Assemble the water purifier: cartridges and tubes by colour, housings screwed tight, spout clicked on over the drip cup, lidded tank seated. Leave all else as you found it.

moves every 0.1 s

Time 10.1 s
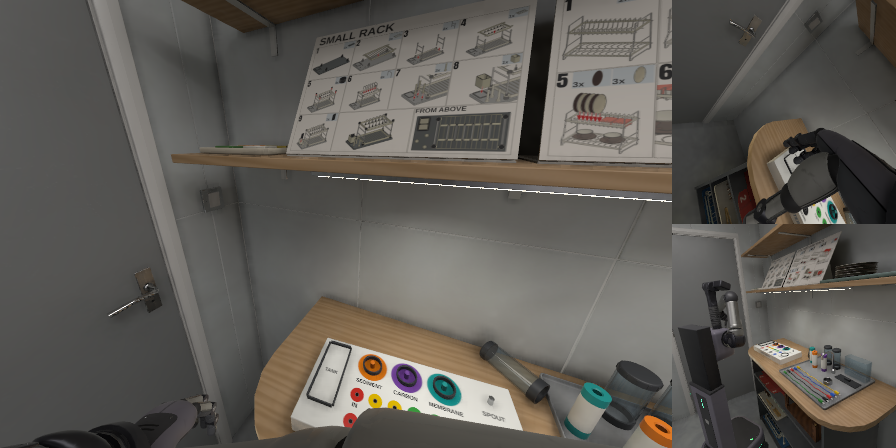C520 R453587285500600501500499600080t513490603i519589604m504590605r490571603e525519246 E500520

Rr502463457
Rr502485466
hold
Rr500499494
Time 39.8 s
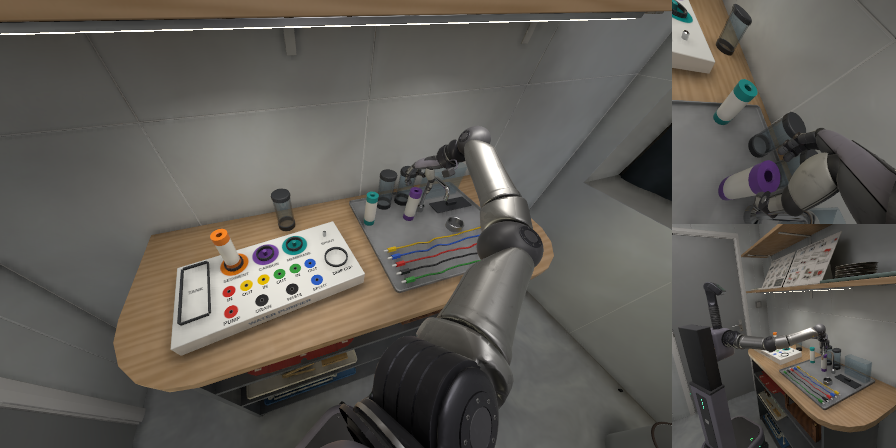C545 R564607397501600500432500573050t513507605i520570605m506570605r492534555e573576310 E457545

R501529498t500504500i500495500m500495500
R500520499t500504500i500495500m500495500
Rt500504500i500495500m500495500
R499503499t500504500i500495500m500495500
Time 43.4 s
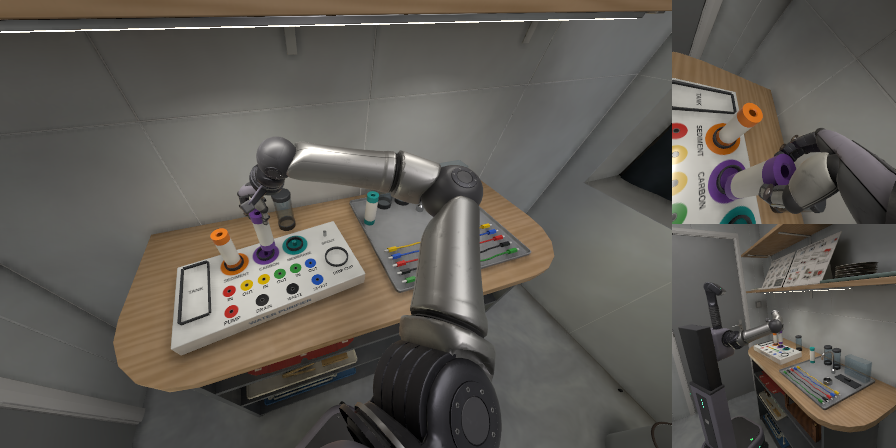C545 R451593348500600500417500556030t513516604i520559605m505559605r491536546e546557323 E457545

hold
R495503498
hold
hold
hold
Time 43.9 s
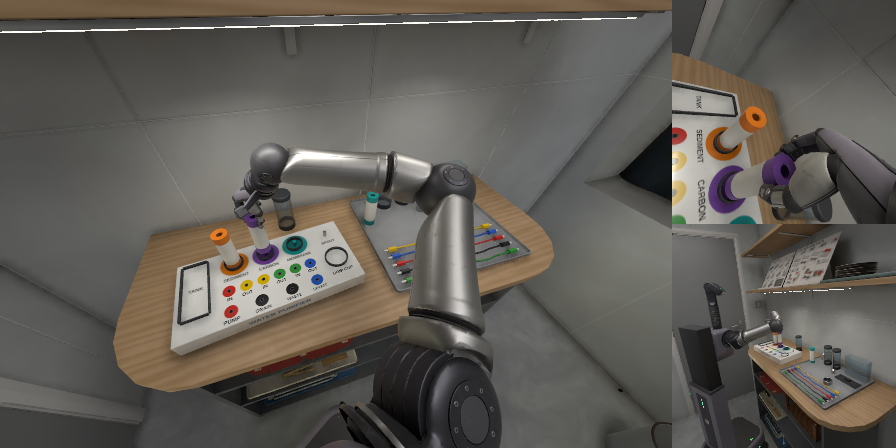C545 R449594347500600500417500555030t513516604i520559605m505559605r491536546e543556324 E457545

hold
hold
R501499499
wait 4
R498504499
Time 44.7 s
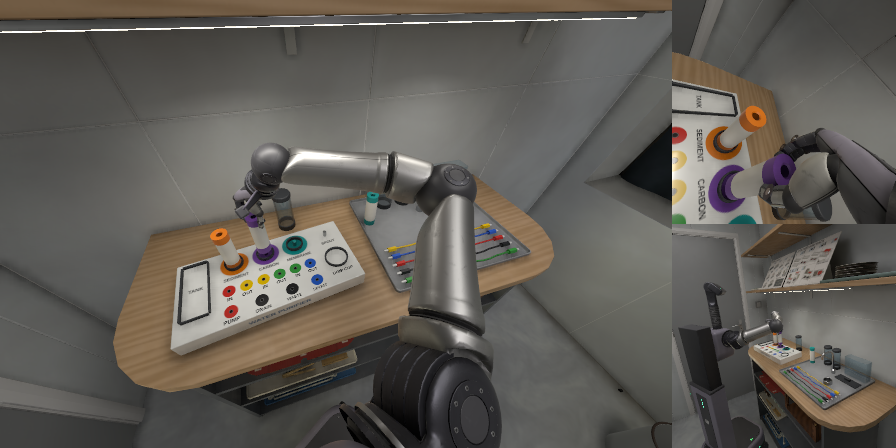C545 R449594347500600500417500555030t513516604i520559605m505559605r491536546e543556324 E457545

R498509500501500500500
R498513500
R498514499
R499513499
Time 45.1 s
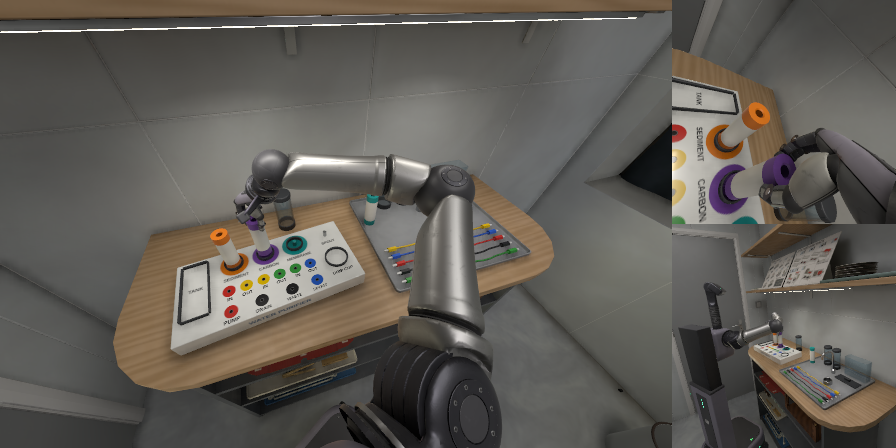C545 R449598348500600501417499555030t513516604i520559605m505559605r491536546e543557324 E457545

R499512499
R500508499
R500505499
hold
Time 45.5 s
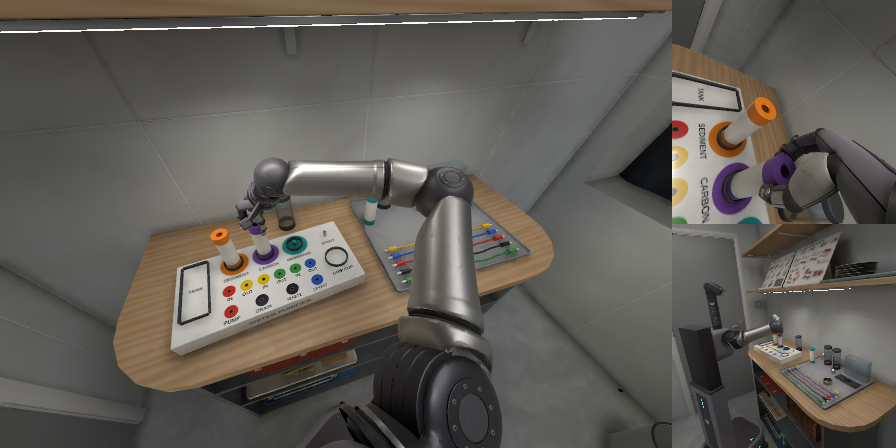C545 R449601348500600501417499555030t513516604i520559605m505559605r491536546e543558324 E457545

hold
hold
Rt500511498i499494499m500494498
Rt500499500i500499500m500499500
Rt500499500i500502500m500502500
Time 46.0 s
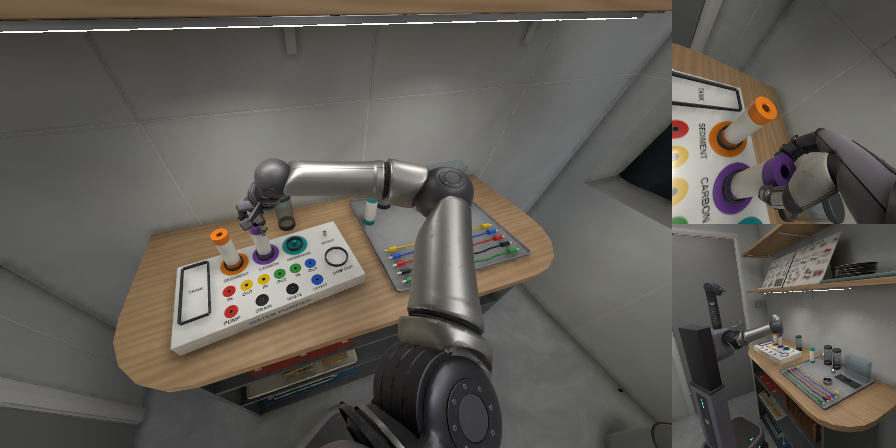C545 R449601348500600501417499555033t513514604i520559605m505560605r491536546e543558324 E457545

Rt500498500i500503500m500503500
Rt500497500i500504500m500504500
Rt500493500i500508500m500509500r500499502
Rt500491500i500511500m500511500r501498505
Rt500494500r501498507
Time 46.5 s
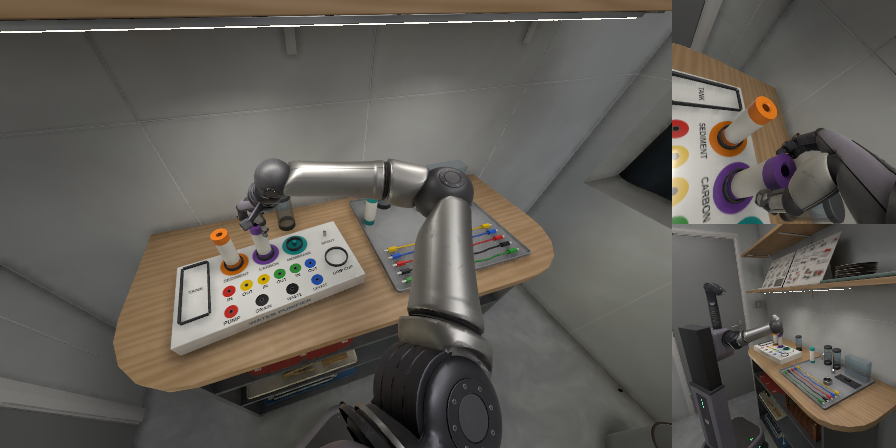C545 R449602348500600501417499555048t513508605i520568606m505569606r491535549e543558324 E457545

hold
Rr500500504
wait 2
Rr500500501
R499498499
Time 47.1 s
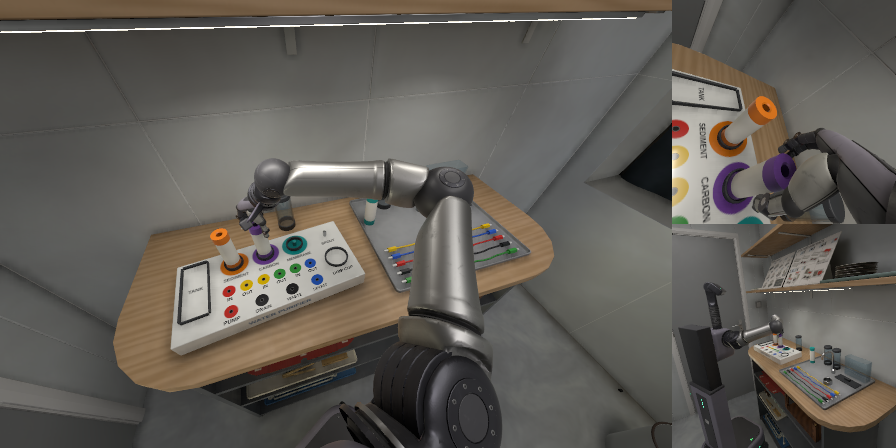C545 R449602348500600501417499555056t513505604i520573605m505573605r492534555e543558324 E457545

R499495499
R499489499
R503478499t500499500i500502500m500501500e502498499
R508465500
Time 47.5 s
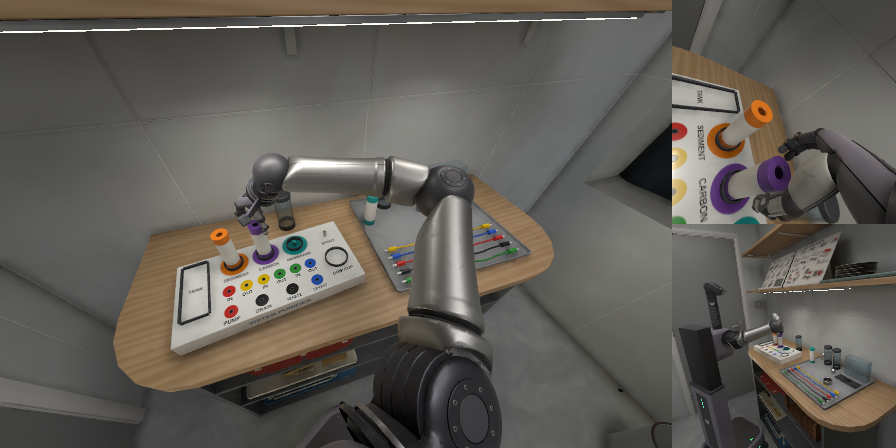C545 R449598348500600501417499555057t513505604i520574605m505574605r492534555e543557324 E457545

R522457501i500501500
R541456503
R558459505500501500500
R569463508
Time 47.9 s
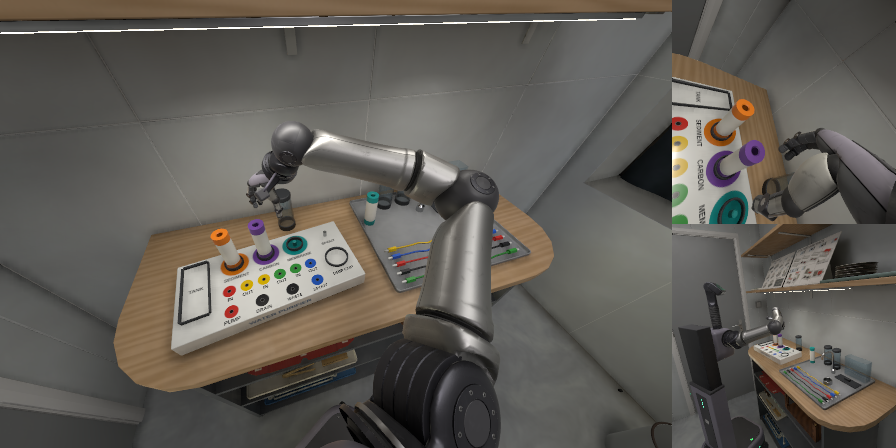C545 R462584349500600501417499556057t513504604i520575605m505574605r492534556e551558321 E457545

R573469512
R573474517500501499500
R573480522
R572487528
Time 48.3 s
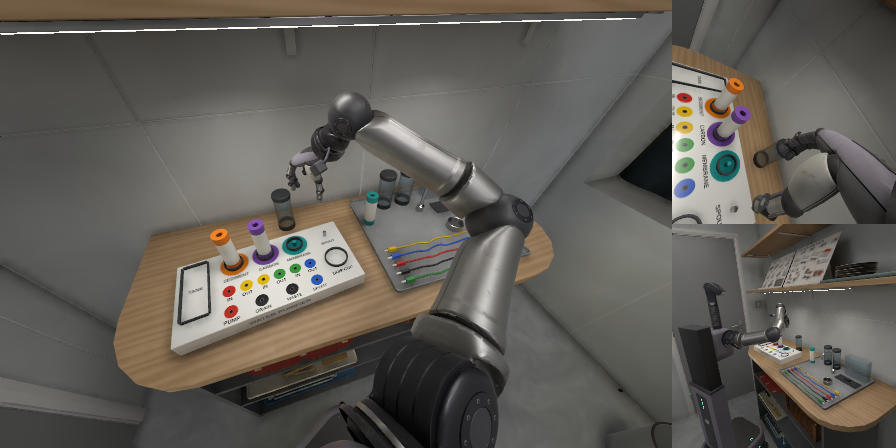C545 R486576355500600501418499557058t513504604i520575605m505574605r492534556e565565315 E457545

R571496534500501500500
R568505540499502500500
R563515545
R558523548500502499500
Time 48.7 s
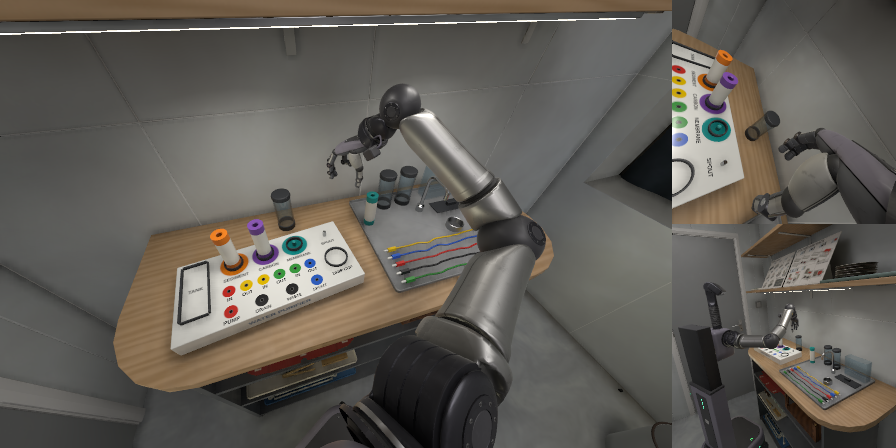C545 R507578368499600500419499558058t513504604i520575605m505574605r492534556e571572311 E457545

R553532550
R548538551
R542542549500502499500
R535545544
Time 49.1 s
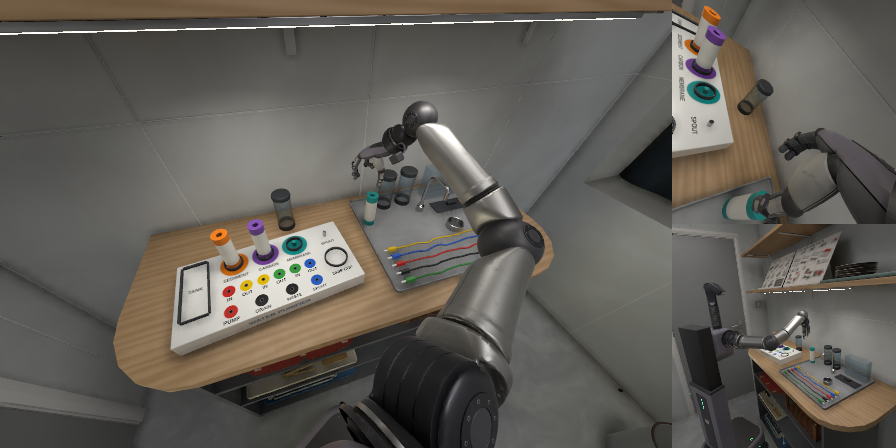C545 R523590384500600499419500559058t513504604i520575605m505574605r492534556e572575311 E457545

R526543534
R517537522
R509526511
R503514504
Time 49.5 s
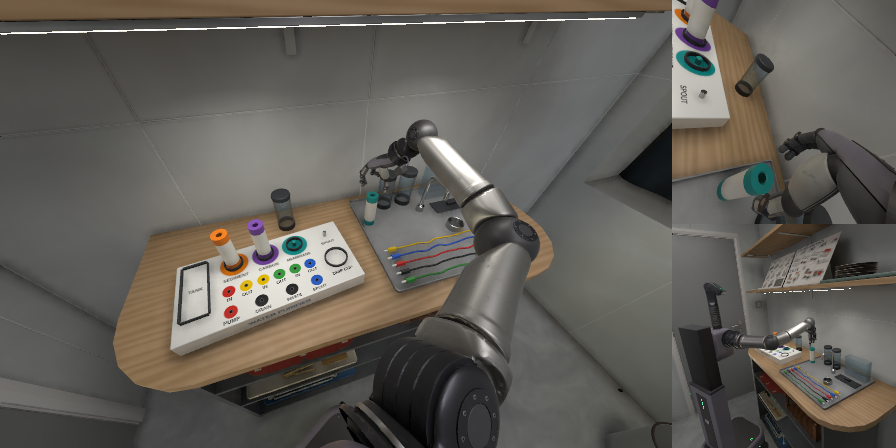C545 R528602391500600499420501560058t513504604i520575605m505574605r492534556e571574311 E457545

R501506500
hold
hold
R499499499
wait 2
R498499499
hold
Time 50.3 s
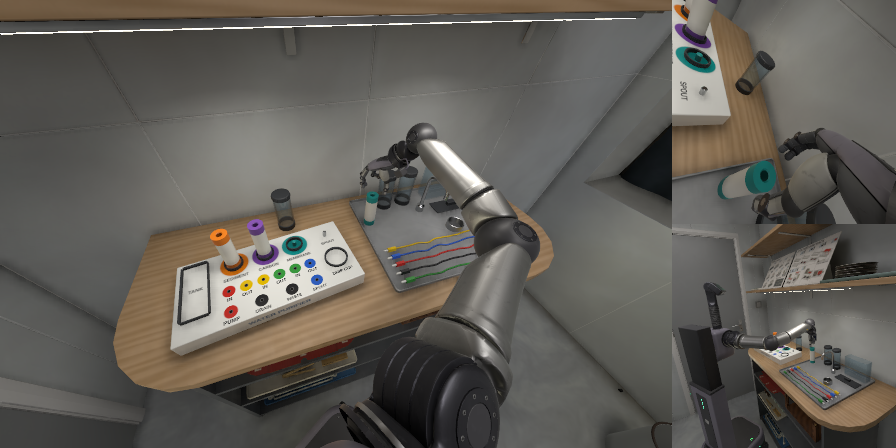C545 R529603392500600500420501560058t513504604i520575605m505574605r492534556e571575311 E457545

R498499500
hold
hold
hold
hold
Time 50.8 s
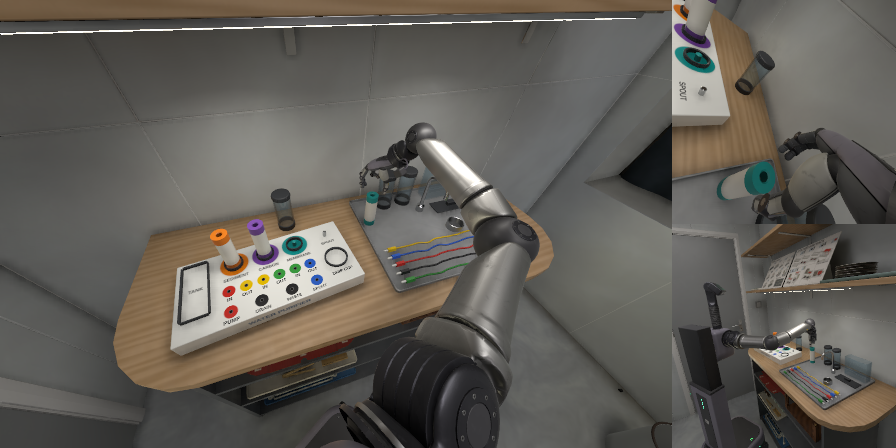C545 R528603392500600500420501560058t513504604i520575605m505574605r492534556e571575312 E457545

R500511498t500505500i500496500m500495500
R500522498
R500530499t500505500i500496500m500495500
R500529499t500504500i500496500m500495500
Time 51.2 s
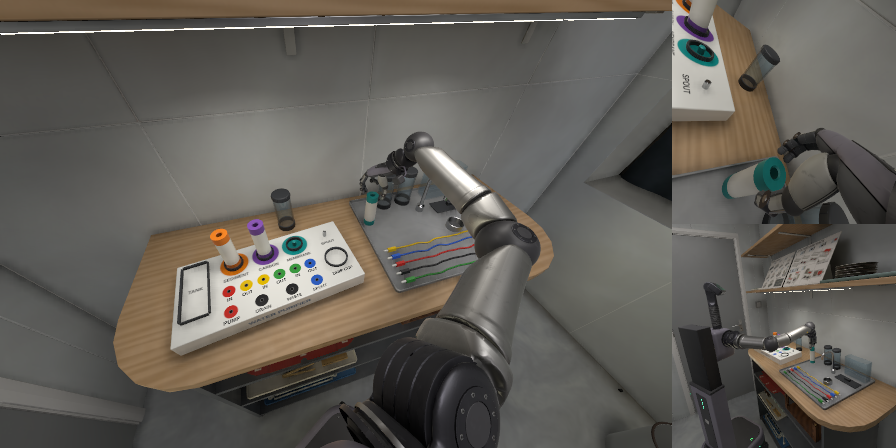C545 R528609392500600499420501560048t513509605i520570605m505569606r492534556e572576311 E457545

R500520499t500504500i500495500m500495500
Rt500504500i500495500m500495500
Rt500504500i500495500m500495500
Rt500504500i500495500m500495500
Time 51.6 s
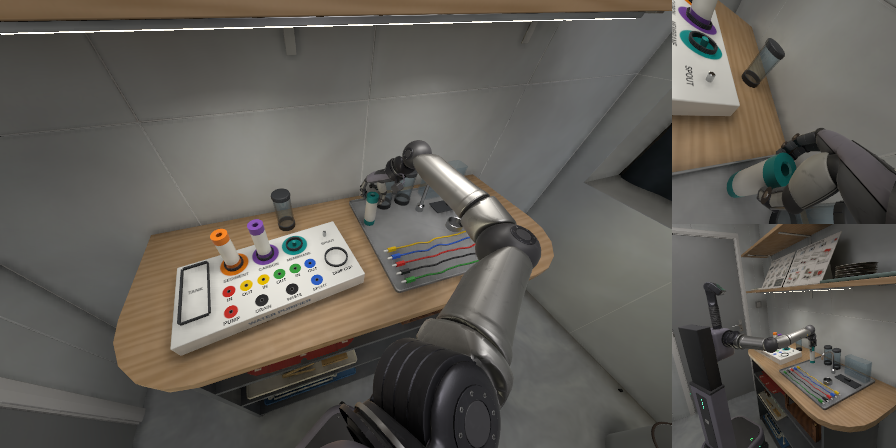C545 R529613392501600500420501560037t513514605i520564606m505563606r492534556e572577310 E457545

Rt500504500i500495500m500494500
Rt500504500i500494500m500494500
Rt500499500i500494500m500500499
Ri500497500
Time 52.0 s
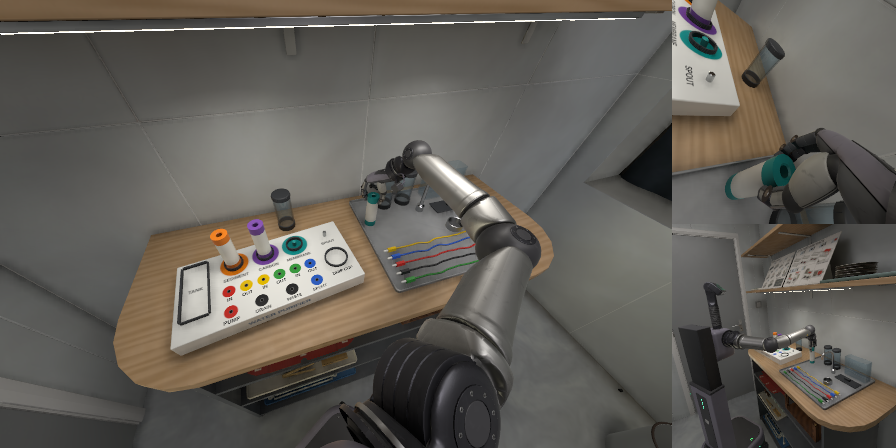C545 R529613392500600500420501560034t513513605i520559606m505560605r492534556e572577310 E457545

Rt500509498i500497499m500495498r500500499
Rt501518497i499495498m500491498r500500497
R498494499t501512498i499497499m500494499
R497484498t501513498i499495499m500493499
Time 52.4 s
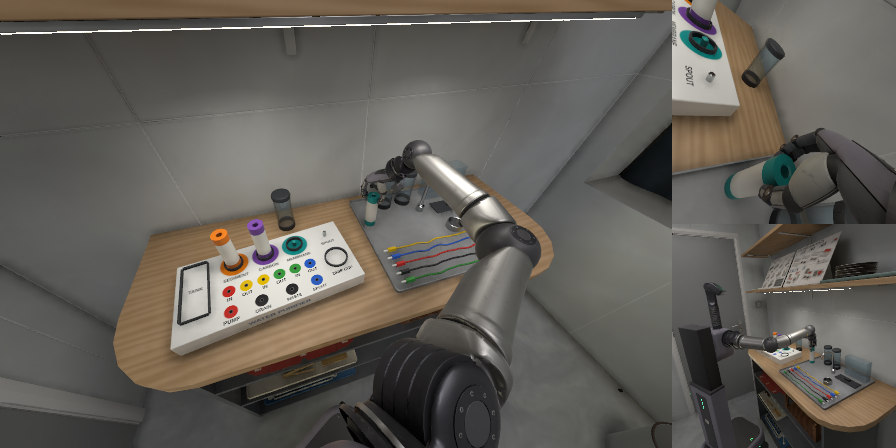C545 R529613392500600499420501560031t513515604i520559605m505560605r492534553e572577310 E457545

R488474493t501514498i499494499m500492498r500500498
R474467484t501515497i499493498m500491497r500500498
R459466475501499500500t501517496r500500498
R448466468t501519496i499492498m500490497r500500498
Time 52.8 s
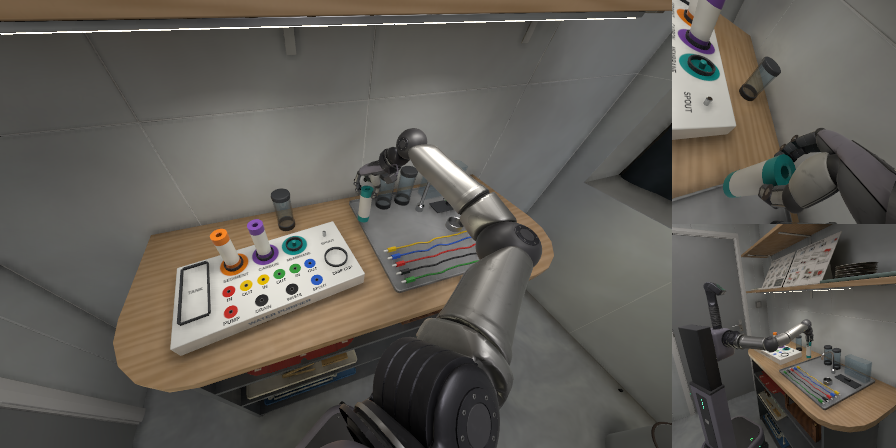C545 R520603387501600500420500559030t513516604i519559605m505559605r492534551e572576310 E457545

R441469464500498500500t501521495i499491498m500489496r500500498
R438471462t501522495i499490498r500500498
R436476461499498501500r500501498
R435479460500498501500
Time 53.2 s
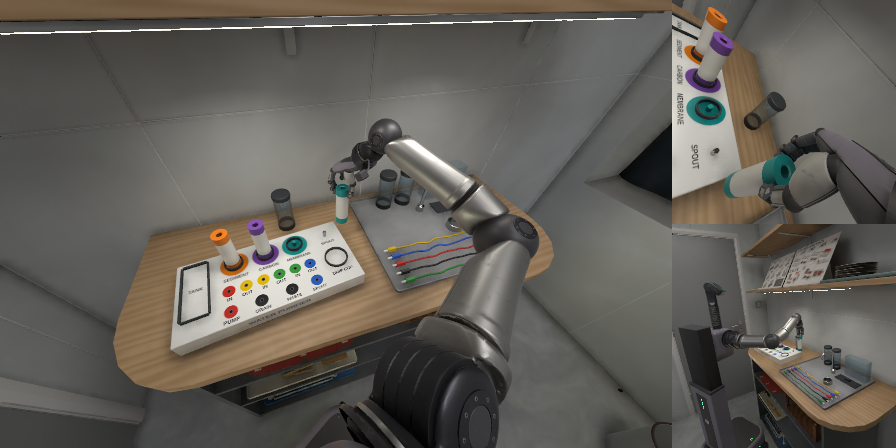C545 R501594376500600500419500558030t513516605i520558605m505559605r492535548e570573312 E457545

R435484459500498501500
R434489459500498500500e479483514
R436494460r500501499e475482515
R440500463499498500500
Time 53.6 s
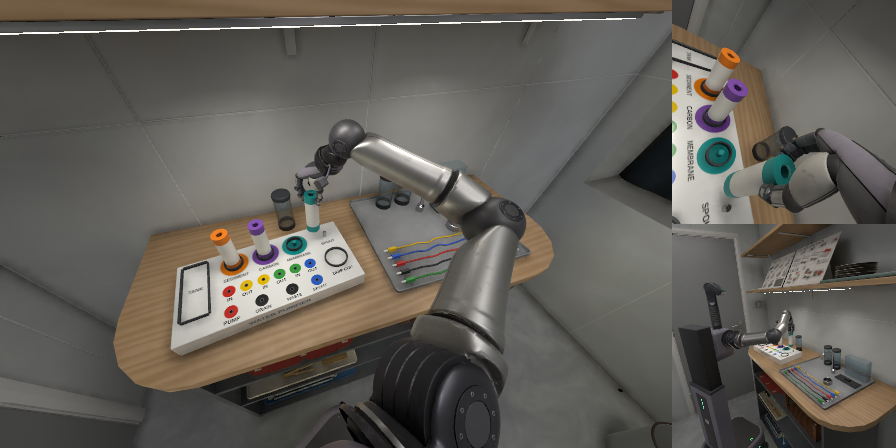C545 R480591363501600500418500557030t513516605i520558605m505559605r492535547e564567316 E457545

R451505470
R466510478
R480511486
R490508493
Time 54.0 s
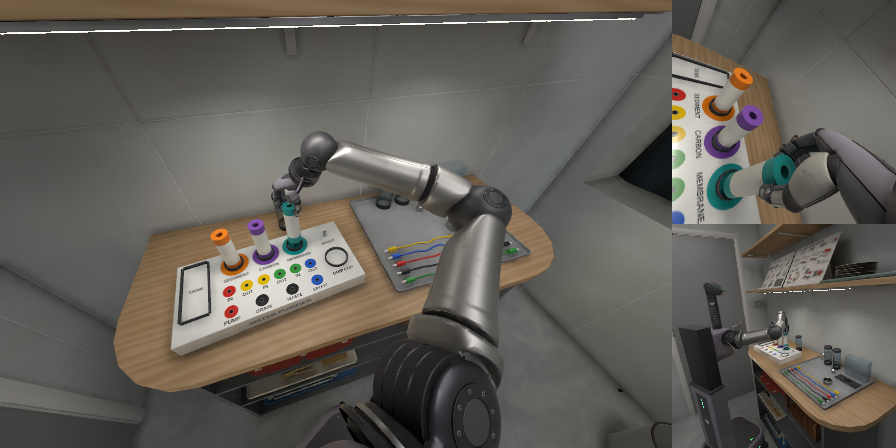C545 R469594356500600500417500556030t513516605i520558605m505559605r492536547e558564319 E457545

hold
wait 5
R500499498
hold
hold
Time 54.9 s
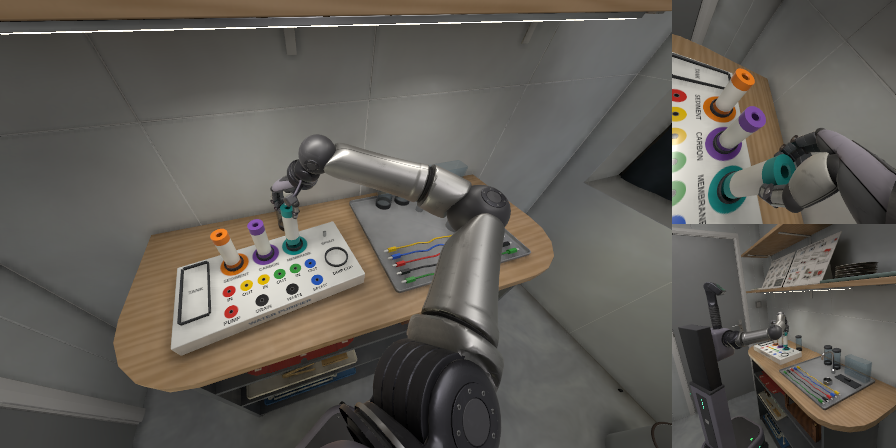C545 R469595356500600500417500556030t513516605i520558605m505559605r492536547e558564319 E457545

R500499499
hold
Rt501521494m500488495
hold
R499501499502500500500
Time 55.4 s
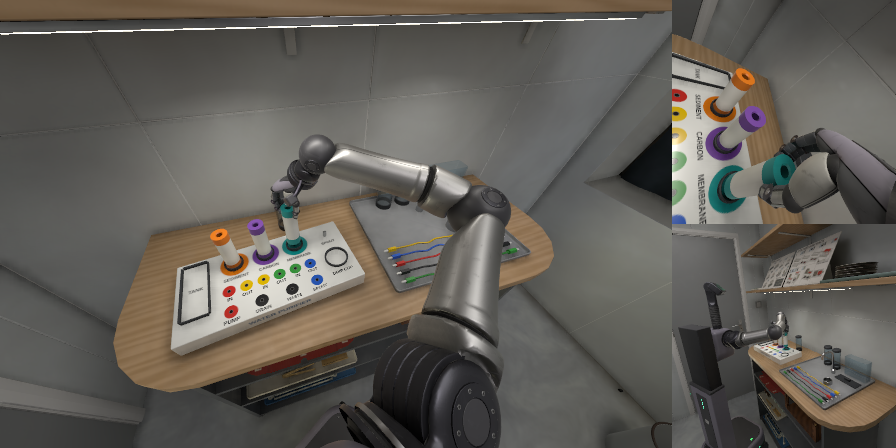C545 R469595356500600500417500556030t513516604i520558605m505559605r492536547e558564319 E457545

R498505500504500499500
R498510500504500498500
R498514499
R498514499
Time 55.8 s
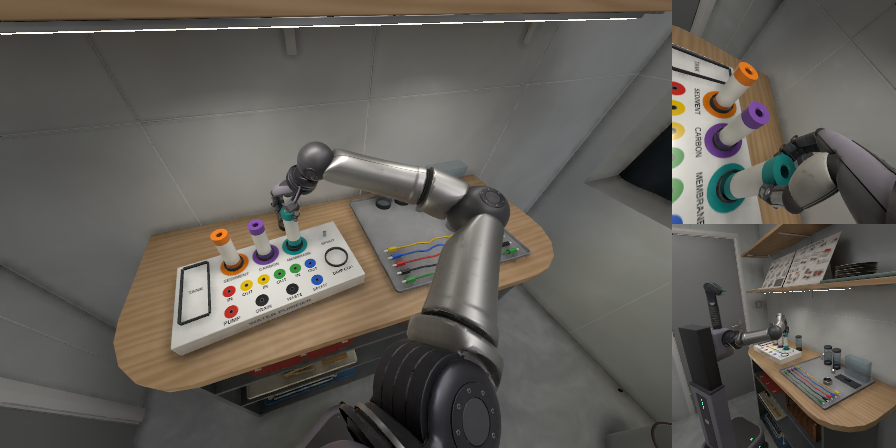C545 R468598356502600503417499556030t513516604i520558605m505559605r492536547e558564320 E457545

R499513499
R500510499
R500507499
hold
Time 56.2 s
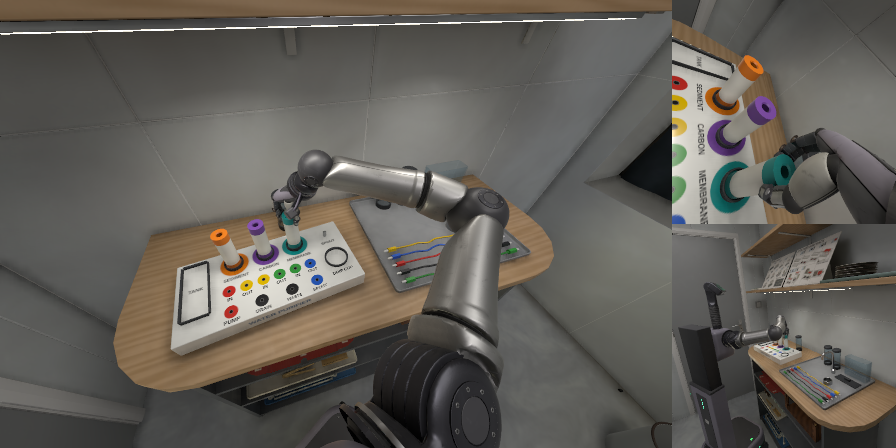C545 R468601356502600503417499556030t513516604i520558605m505559605r492536547e558565320 E457545

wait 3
Rt501511498i500496499m500494498
Rt500499500i500499500m500499500
Rt500499500i500502500m500501500
Rt500498500i500503500m500503500
Rt500497500i500504500m500504500
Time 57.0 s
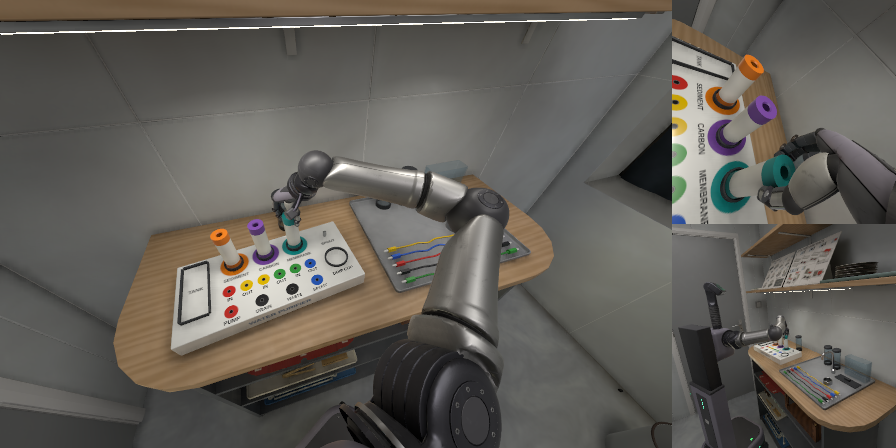C545 R468602356502600504417499556034t513513604i520560605m506561605r492536547e558565320 E457545

Rt500493500i500509500m500509500r500499502
Rt500491500i500512500m500512500r500499504
Rt500494500m500509500r500498506
Rr500499505
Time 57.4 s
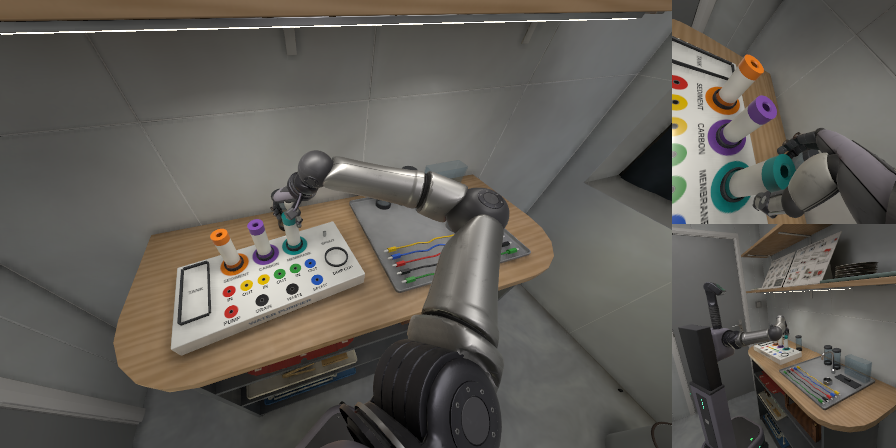C545 R468602356502600504417499556054t513505604i520572606m506572605r492534551e558565320 E457545

Rr500499504
hold
Rr500500502
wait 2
R499496499
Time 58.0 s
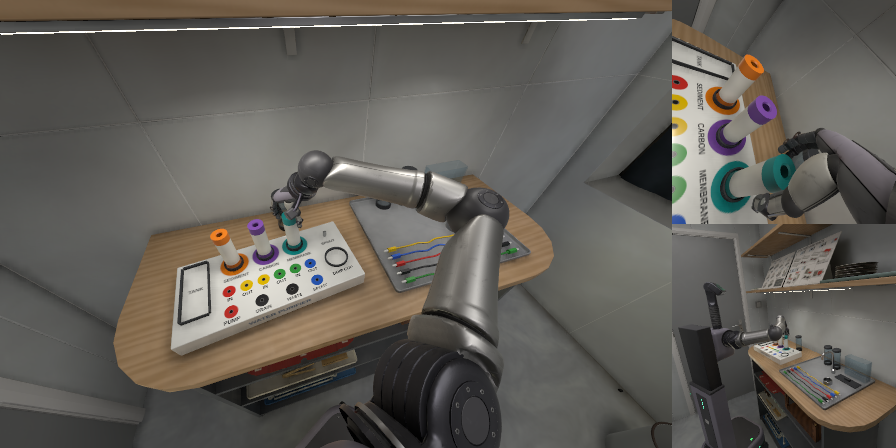C545 R468602356502600504417499556056t513505604i520573605m506573605r492534555e558565320 E457545

R499490499
R499479499
R500467499
R500462499
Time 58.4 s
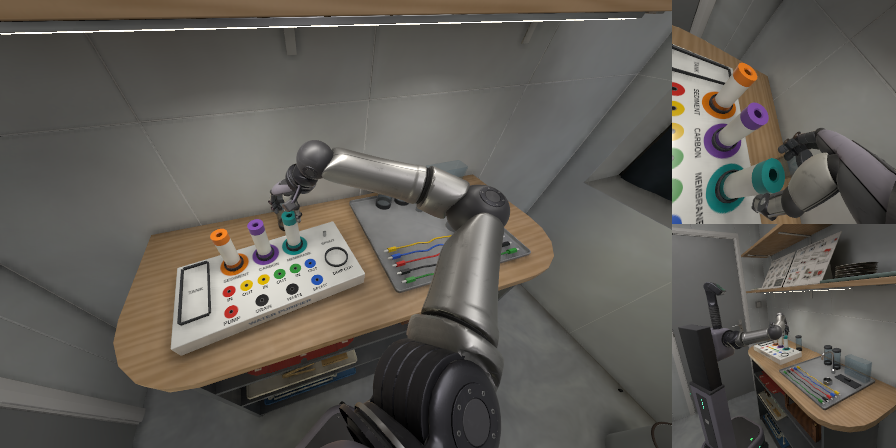C545 R468595356502600503417499556056t513505604i520573605m506573605r492534555e558564320 E457545

R500463499
R499472498
R499483499
hold
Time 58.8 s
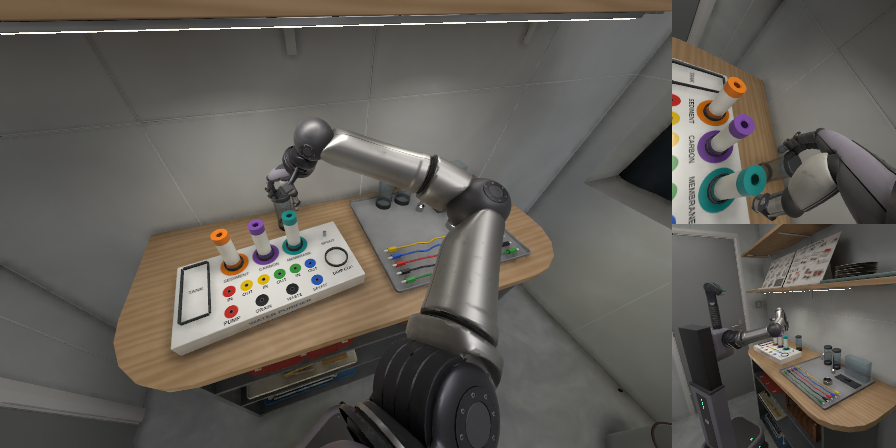C545 R468586356502600503417499556056t513505604i520573605m506573605r492534555e556560320 E457545

hold
hold
hold
B496499501
B486495503
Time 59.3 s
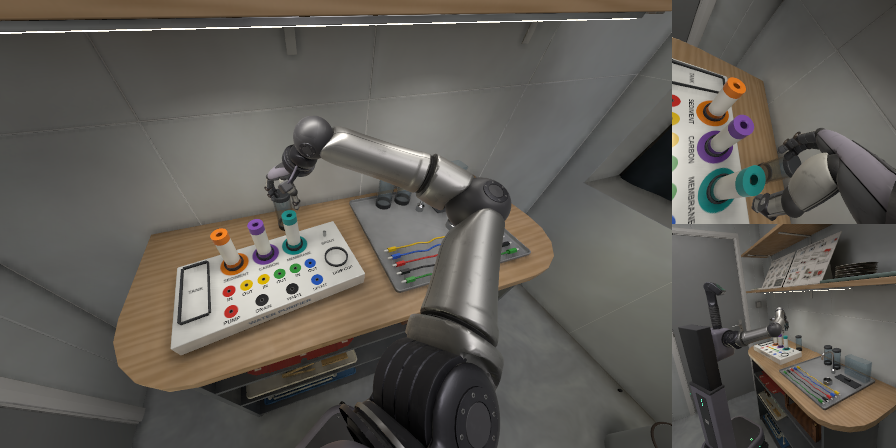C545 R468586356502600503417500556056t513505604i520573605m506573605r492534555e557560319 E457545

B471490507
B457486511
B447483513
B443481514
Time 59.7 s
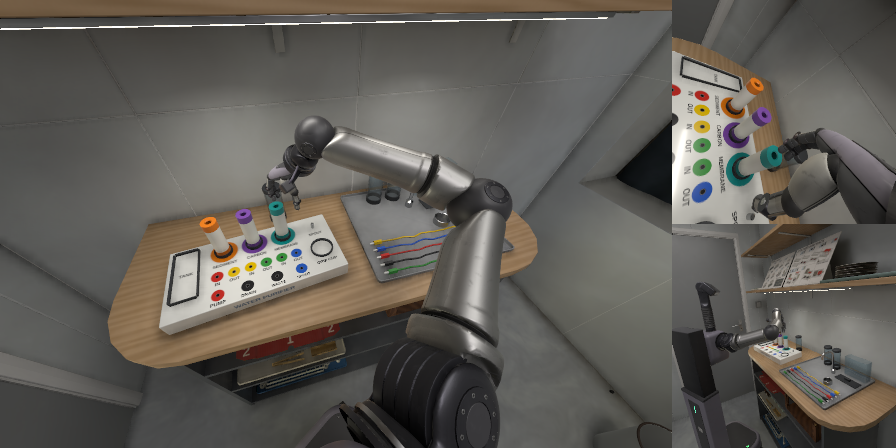C545 R469586356502600504417499556056t513505604i520573605m506573605r492534555e555560321 E457545

B443481514
B449483513
B459486510
B473491507
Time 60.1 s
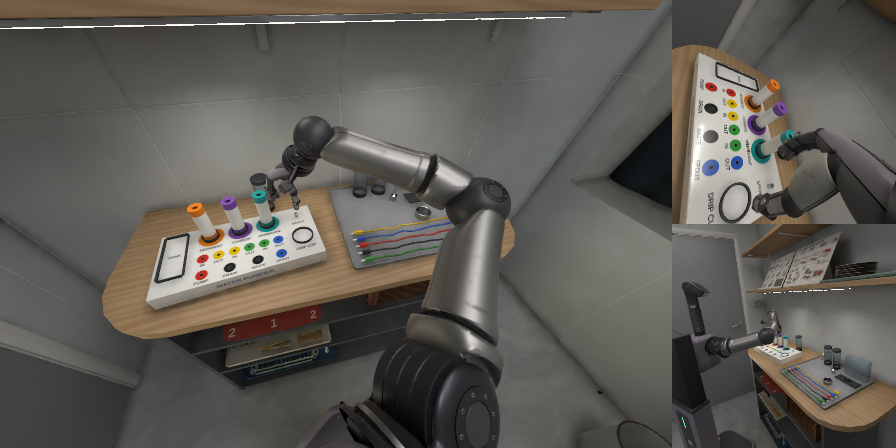C545 R468586357501600504417499556056t513505604i520573605m506573605r492534555e554560321 E457545

B488496503
hold
hold
hold
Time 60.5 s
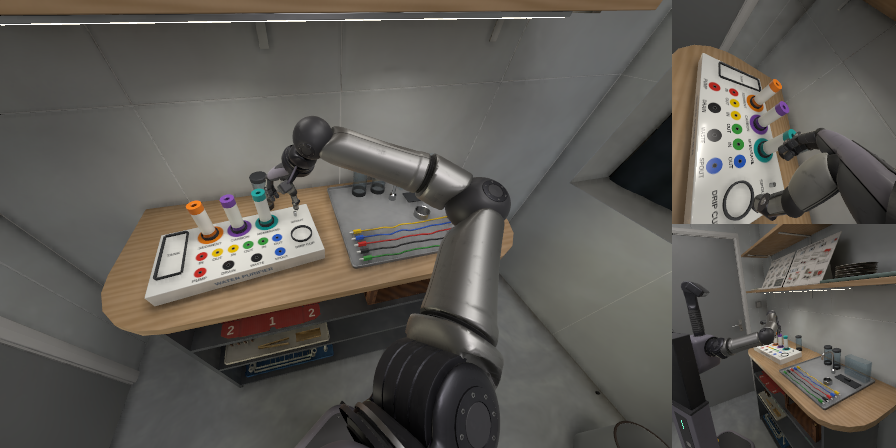C545 R468586356502600503417500556056t513505604i520573605m506573605r492534555e557560319 E457545

hold
hold
hold
hold
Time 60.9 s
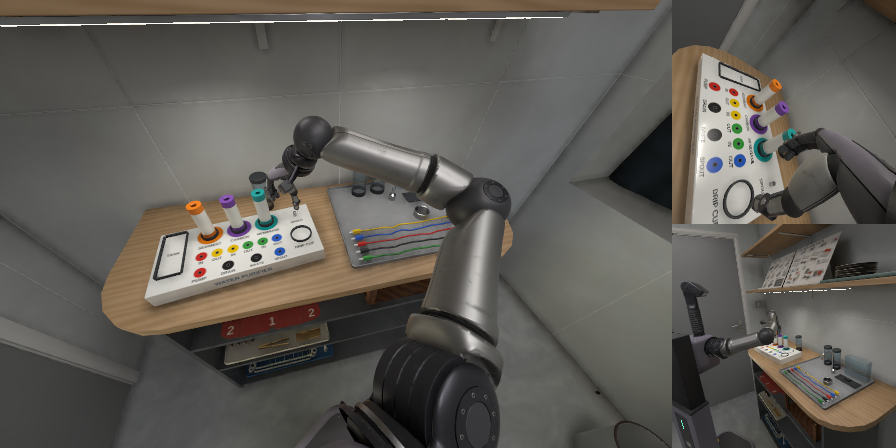C545 R468586356502600503417499556056t513505604i520573605m506573605r492534555e556560320 E457545

hold
Rt500499500i499503500m499496499
Rt500494500i497508500m499482492
Rt500489500i495512500m499469477
Rt500487499i494512498m500470466
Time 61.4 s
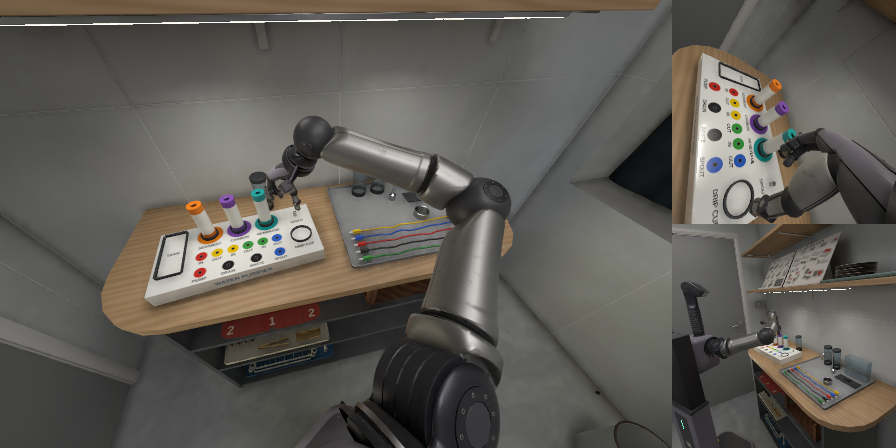C545 R468586356502600503417499556056t513499605i517582606m504554596r492534555e556560320 E457545

Rt500491498m501482467
Rt500495499m501494480
Ri499503499m500499492
Rm500500497
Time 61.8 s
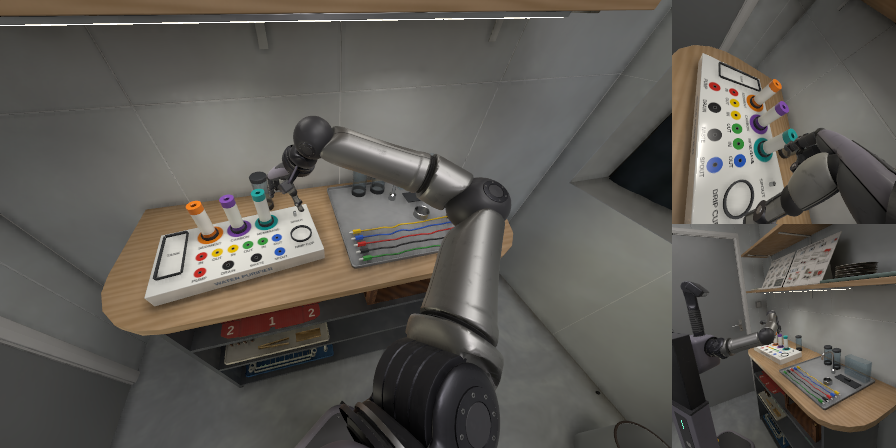C545 R468586356502600503417499556059t513490603i513586605m505537564r492534555e556560320 E457545

hold
hold
hold
R507504501495500503500t500512501i500493501
R516509503490500507500t500517501i500488501
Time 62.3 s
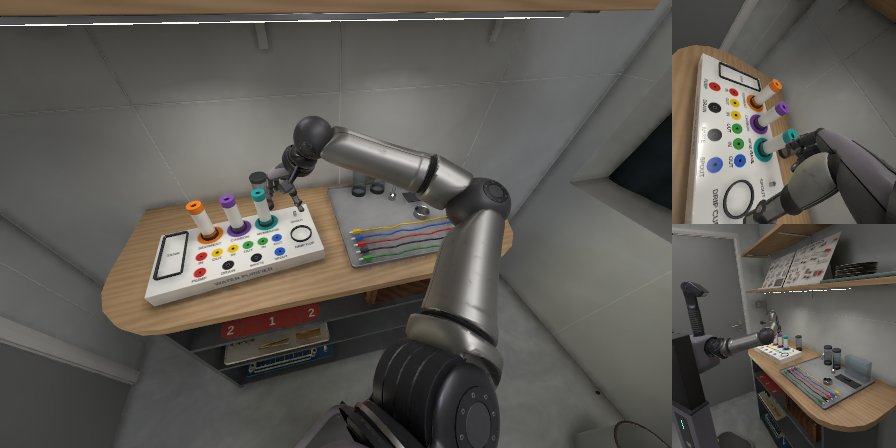C545 R468586356501600503417500555057t513492604i513587605m505537562r492534555e557560320 E457545

R528516507482501513500i500488501
R539522510476501517500t500512500i500487500
R548529512471503521500t500514500i500487500
R555534513468505523500t500514500i500488500
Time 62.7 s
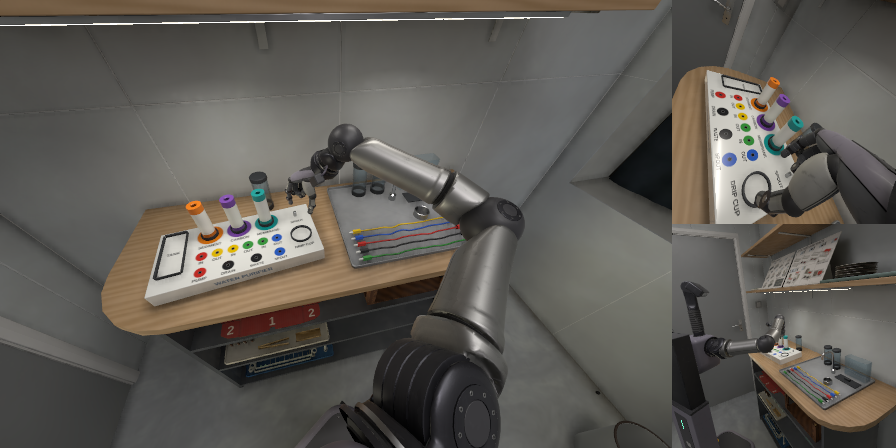C545 R479593358485597480417499556030t513511604i513569605m505537562r492534555e566569316 E457545

R561539513469509524500t500511500i500488500
R566542513471513523500t500508500i500489500
R570544513476519521500t500508498i501488498m500500499r500500499
R571545512481524518500t499500500i500497500m501500500r499500500
